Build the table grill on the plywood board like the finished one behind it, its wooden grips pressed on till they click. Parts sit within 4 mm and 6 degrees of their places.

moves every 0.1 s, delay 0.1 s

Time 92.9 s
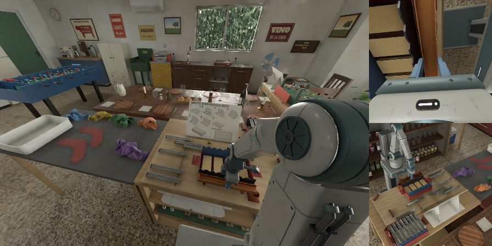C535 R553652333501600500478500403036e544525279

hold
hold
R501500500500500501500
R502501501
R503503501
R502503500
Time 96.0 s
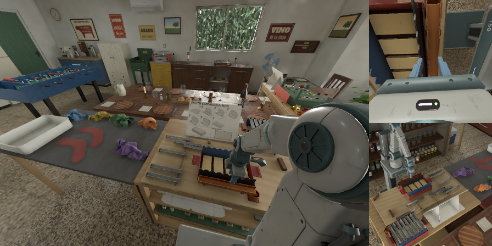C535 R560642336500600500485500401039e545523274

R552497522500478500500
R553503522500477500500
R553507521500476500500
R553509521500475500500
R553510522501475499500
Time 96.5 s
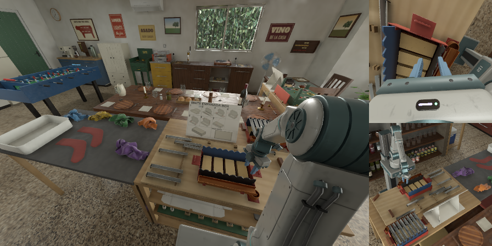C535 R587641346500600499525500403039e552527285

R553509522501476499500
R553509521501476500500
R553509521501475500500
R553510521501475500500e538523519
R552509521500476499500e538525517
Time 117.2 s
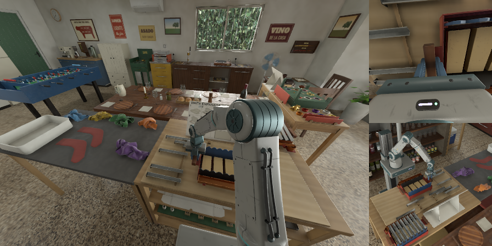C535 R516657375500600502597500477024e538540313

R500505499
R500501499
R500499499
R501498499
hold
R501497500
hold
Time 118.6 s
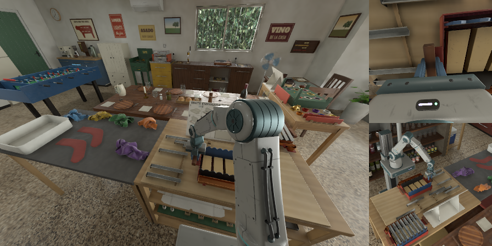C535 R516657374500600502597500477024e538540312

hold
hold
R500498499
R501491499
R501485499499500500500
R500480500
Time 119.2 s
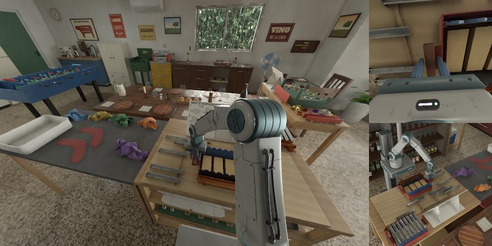C535 R517654374500600502597500477034e539539311

R496479500500497500500
R485482497500488500500
R474489495500478500500
R469497494500470500500
R469504494500466500505
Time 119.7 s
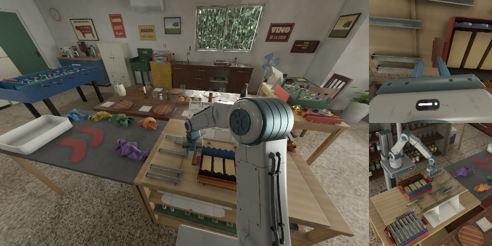C535 R509646373500600501600500499034e538536307

R470507494500464500500
R470508494500464500500
R470508494500464500500
R471508494500464500500
R471509494500464500500
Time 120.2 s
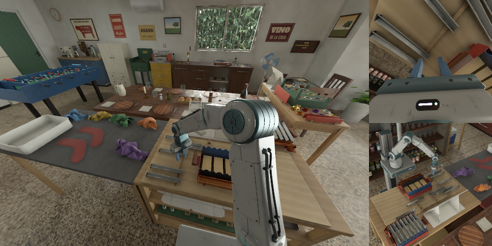C535 R493650370500600501581499559039e535539311

R471510494500464500500
R471510494500465500500
R472511495500468500500
R477513496500475501500
R484514497500484501500
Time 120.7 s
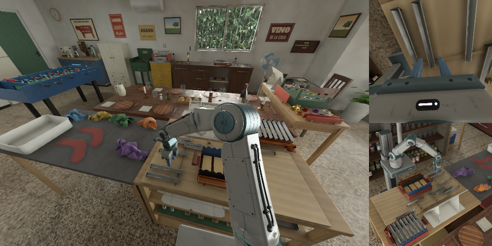C535 R478655368500600500531500595039e532545318

R493509499
hold
R500499499500500500500
hold
R500500500
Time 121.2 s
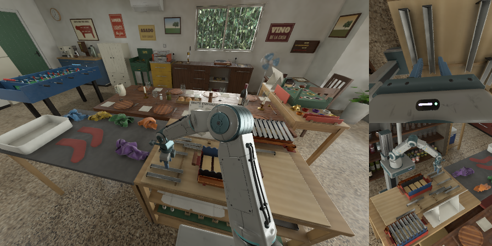C535 R475658367500600500522500598039e530548321

R500504500
R498514501
R497524502500501499500
R497528502
R499525501
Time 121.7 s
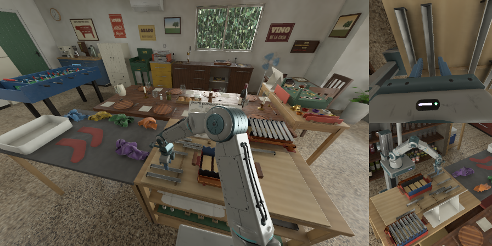C535 R475665368500600500523500597039e528551323

R501518500
R501512500
R500506500
hold
hold
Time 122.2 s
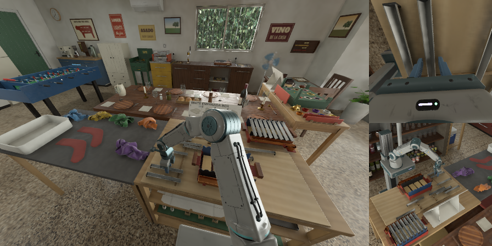C535 R475672368500600500523500597039e526555327

R500499499500500500471
hold
R500500500
hold
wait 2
R501488500
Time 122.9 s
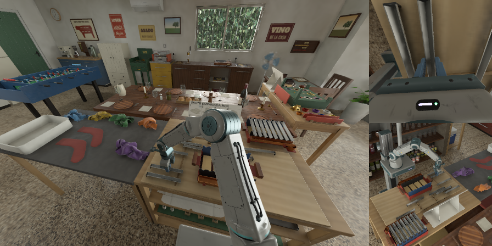C535 R474672368500600500523500597024e526555327

R502475500501502500500
R507460499501506500500e514479483
R514451498500510501500
R525450497500515501500
R535456494500519501500
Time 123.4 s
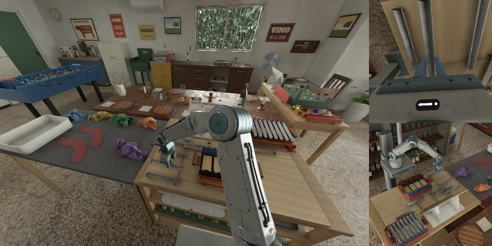C535 R478658367500600501530499595024e531547320

R544466493500521501500
R550476493500522501500
R555485493500522501500
R556491492501522501500
R557494492501522500500
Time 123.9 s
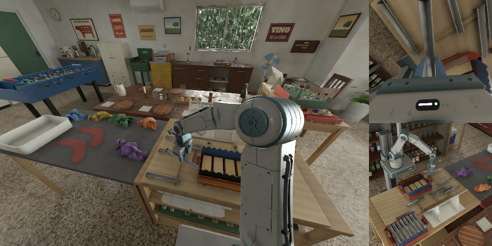C535 R500642364498600502563499578024e542534302

R557495492501522500500
R558495492500523500500
R558495492501523501500
R557495492501522500500
R557495492501522500500
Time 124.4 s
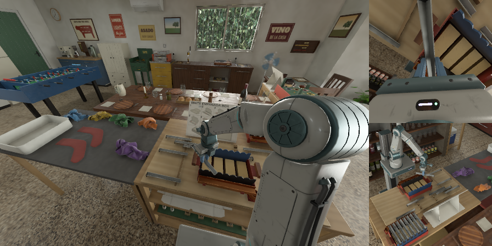C535 R530639359498600504589499546024e548528288

R557496492501522500500
R558496492501522500500
R558496492501522500500
R558496492501522500500
R558497492501521500500
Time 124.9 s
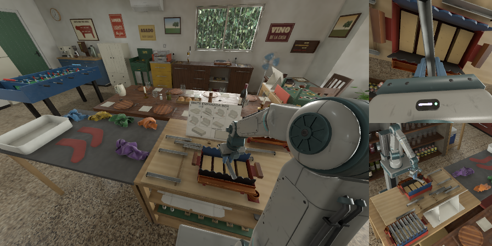C535 R560637354500600506600500508024e552526281

R556499492501518499500
R548504493501513499500
R538509495501509499500
R522515497500505500500
R508517499500502500500
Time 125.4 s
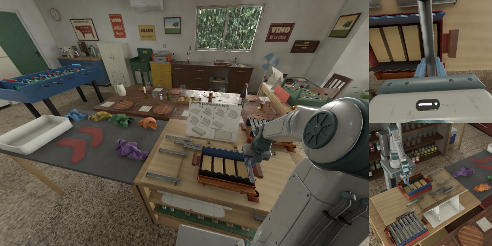C535 R586639350502600508598499479024e558527281

R500512500
R499504500
hold
hold
R499501498501501500500
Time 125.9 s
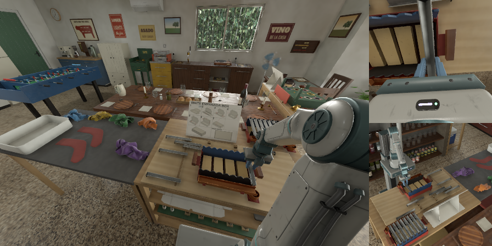C535 R588644350502600507597499477024e560528284

R499504496
R499505497501501499500
R500505499
R501505500
R501504499
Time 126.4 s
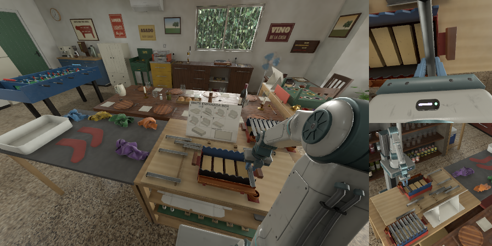C535 R588646349503600509597499476024e560528284

R501503499
hold
R500501500
hold
hold
R500501500500500500510
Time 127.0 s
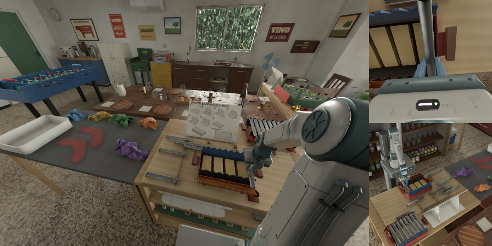C535 R588647349503600508597499476024e561528285

R500501500500500500504
R500499500
R500494500
R499488501
R497483502500499501500
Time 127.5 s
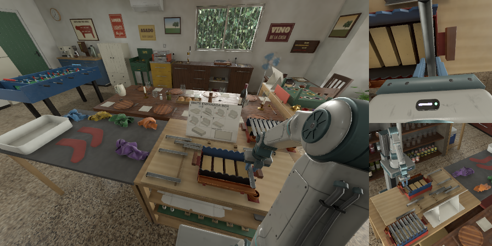C535 R588646349503600508597499476028e561528285

R494481506500498501500
R485483517500493500500
R473489529499487500512
R465495537497479500500
R463498539496473500500
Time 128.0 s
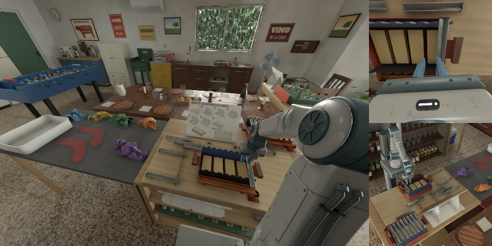C535 R580638357502600508599499489039e558527284

R463500539496470500500
R463501539497470500500e507515531
R463502539497470499500
R463502539497470499500
R463503539497470498500
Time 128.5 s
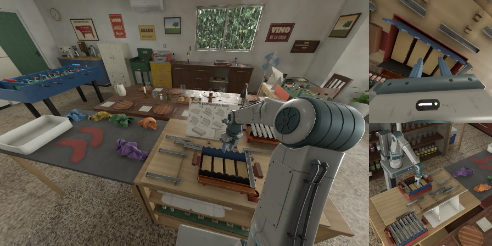C535 R561639378501600501591499542040e560535300

R464504539498470498500
R464505539498470498500
R465507539498471498500
R466514538499471497500
R469521534499471497500
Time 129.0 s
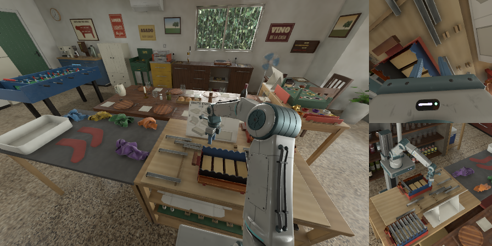C535 R543641399505600497557500582040e557547319

R479529523499476498500
R490535512500483498500
R498533504501490499500
R500525501500494500500
R500514500
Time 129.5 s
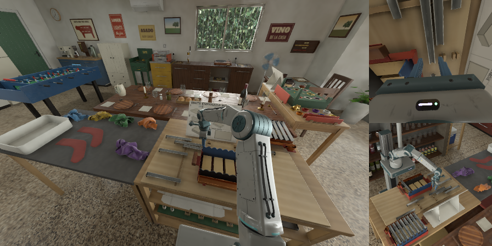C535 R535657407510600498526499596040e553561332

hold
R500500499
hold
R498500500501500500475
R486503500501500503500
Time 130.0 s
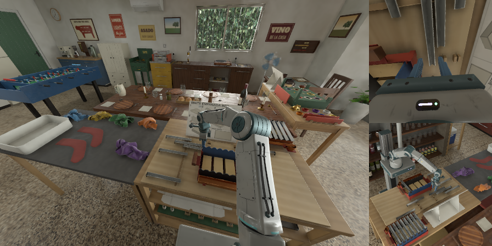C535 R535659407509600498525500597040e554562333

R472508500502500506500
R470518500502500508500
R477526501502500508500
R488527501
R495522500501500502500
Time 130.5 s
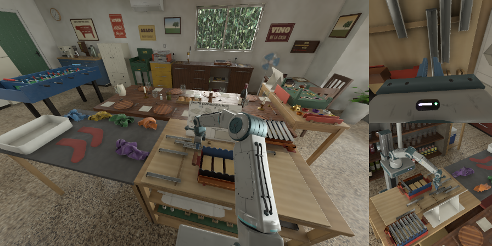C535 R524667408499600501525499597015e553565335

R498514500
R500509500
R501504500
hold
hold
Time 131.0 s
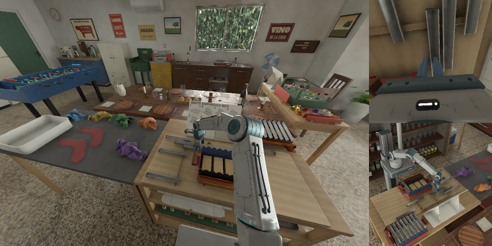C535 R523673408498600502525499597015e553568337

hold
R499501496
R498501493
R498501490
R498500491
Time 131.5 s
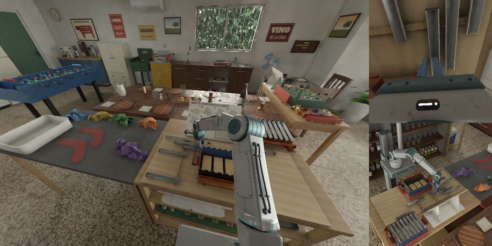C535 R523673406498600502525498597015e553567337

R499499494
R500497498
R500497500
hold
hold
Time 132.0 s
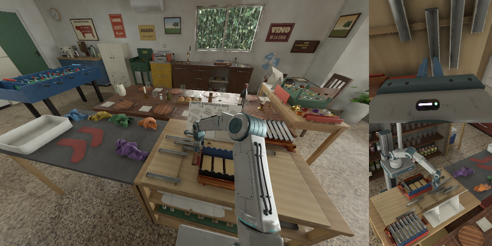C535 R522672404498600502525499597015e553565335

hold
R500492500
R500483500
R501475500500500499500
R503470500499500497500
R506463503498500494500
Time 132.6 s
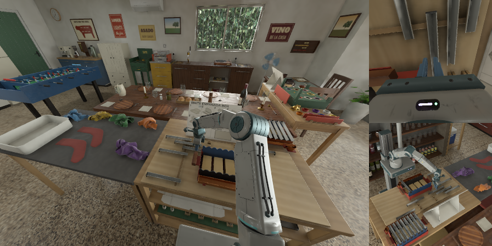C535 R523665404499600502525499597015e552562333

R509460504497500491523
R509471504498500492500
R507487503499500494500
R505497502
hold
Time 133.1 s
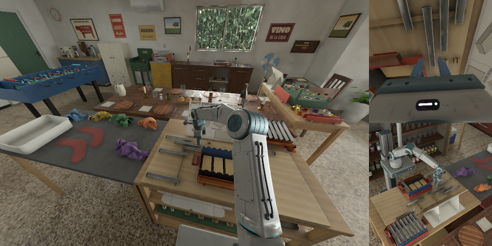C535 R527651406511599499525499597038e548558331

hold
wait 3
R500512500499499500500e503508505
R500525501e503514510
R500536501
R500537500500499500500
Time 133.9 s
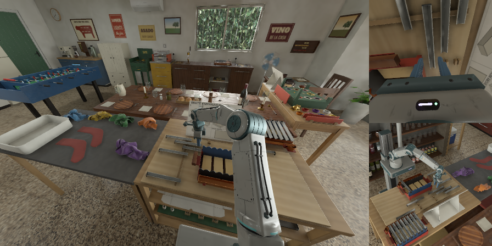C535 R527656406511599498524500597038e549561333

R499534499
R500527500
R500520500
R501513500
R500506500
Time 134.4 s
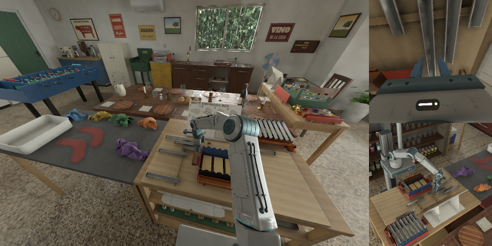C535 R526672406511599498523500597038e548568338

R500502500
hold
R500500500500500500473
hold
hold
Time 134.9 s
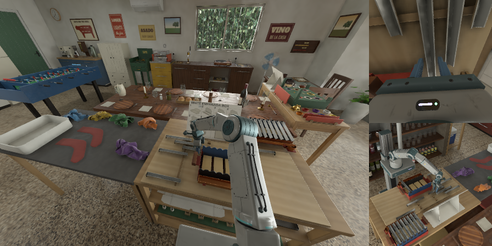C535 R526673406511599498523500597036e548569338

hold
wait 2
R500489500
R500477500
R500462500
R501453500500501500500
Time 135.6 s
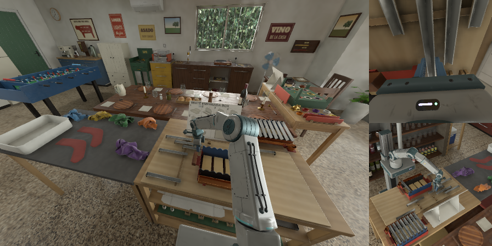C535 R526669406511599498523500597024e548567337

R501447500500504500500
R502446498500509500500
R505447494500516500500
R510449489500523501500
R519458481500527501500
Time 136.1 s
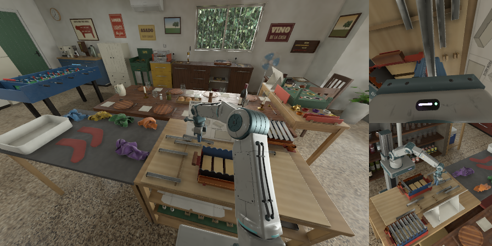C535 R527643405511599497536499593024e548556328

R527469473500529501500
R534485466500529501500
R536498463500529501500
R537506463500529500500
R537508463500529500500
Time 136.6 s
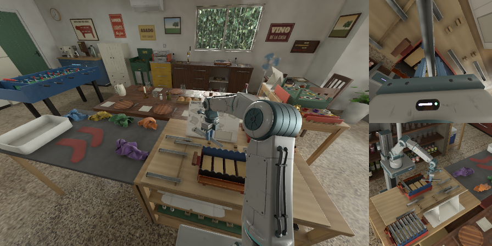C535 R541631391506600493577500564024e553542313

R538508462500529500500
R538508462501529500500
R537508463501528500500
R537508463501528500500
R537508464501527500500
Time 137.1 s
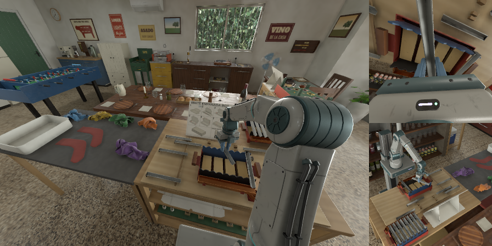C535 R560635371502600493599499517024e556533299

R536508465500525500500
R532508469500519500500
R526509474500512500500
R517511483500506500500
R508512492
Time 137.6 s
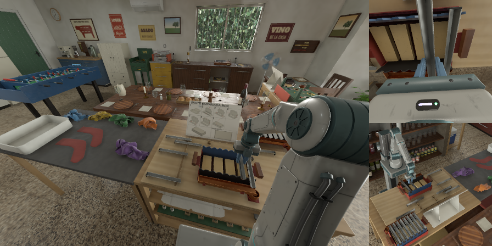C535 R577640354499600494598500478024e558529290

R503509498
hold
hold
hold
R499502500501500499500
